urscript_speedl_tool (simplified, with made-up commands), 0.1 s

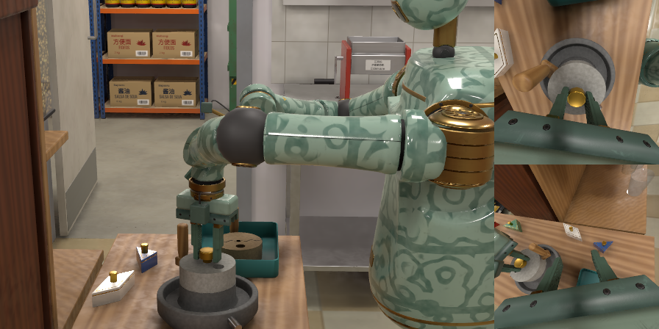R -106 517 1630, -63 72 -29, -42 0 91, 54. L -75 607 1439, -1 100 0, 93 1 -36, 30. Base. Camera 740, 0 28 96, 100 0 0

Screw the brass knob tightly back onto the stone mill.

right: speedl(in_tool([0.000, 0.000, 0.000, 0.00, 0.00, 0.00]), a=5)
right: rq_move(129)
left: speedl(in_tool([0.000, 0.000, 0.000, 0.02, -0.02, 2.26]), a=5)
left: rq_move(205)
set_base([0.000, 0.000, 0.00])
